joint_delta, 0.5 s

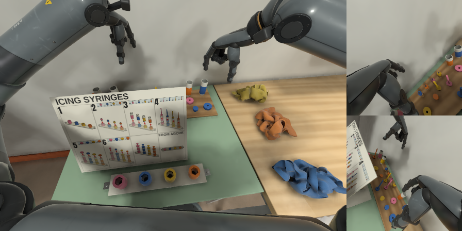R joints 68 82 -41 129 95 -67 24, 510 -124 296, 1 1 -100, 73 68 2, 51, tips 17 -1 124, 27 88 125, 6 44 75, -13 40 66. L joints 61 67 -31 120 67 -96 56, 574 193 320, 0 0 -100, -100 0 0, 71, tips 17 13 122, 29 -105 124, 6 -44 75, -13 -41 67. Torso joints 591. Base. Camera 125 4 539, 62 3 -79, 5 -100 0

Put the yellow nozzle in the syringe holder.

R522313420351451506349475t500516500i498483500m500500501r500500500 L500500500500500500500499t500500500i500500500m500500500r500500500 B500500500
